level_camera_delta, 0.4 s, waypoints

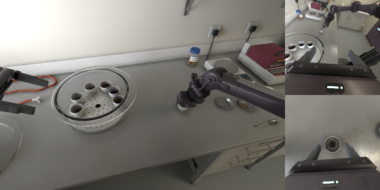R 223 587 511, 0 89 45, 100 0 -1, 80. L -291 296 285, 86 50 12, 21 -13 -97, 110. Camera 658, 0 72 69, 100 0 0

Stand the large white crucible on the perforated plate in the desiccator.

R501529513 L500500500
